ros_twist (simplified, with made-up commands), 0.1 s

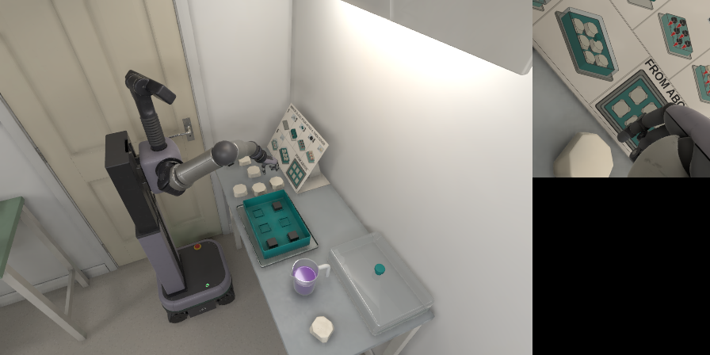R 527 -64 92, -1 -1 -100, 100 -1 -1, 34, tips 12 7 104, 12 72 105, 5 36 62, -8 34 55. Base. Camera 132 -1125 1099, 24 69 -68, 93 -36 -3

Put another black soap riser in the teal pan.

twist: {linear: {x: 0.040, y: 0.221, z: -0.001}, angular: {x: 0.03, y: -0.04, z: 0.05}}
gripper: {position: 0.034}
thumb: {thumb_x: 0.000, thumb_y: 0.000, thumb_z: 0.000}
index: {index_x: 0.000, index_y: 0.000, index_z: 0.000}
middle: {middle_x: 0.000, middle_y: 0.000, middle_z: 0.000}
ring: {ring_x: 0.000, ring_y: 0.000, ring_z: 0.000}
cmd_vel: {linear: {x: 0.000, y: 0.000}, angular: {z: 0.00}}
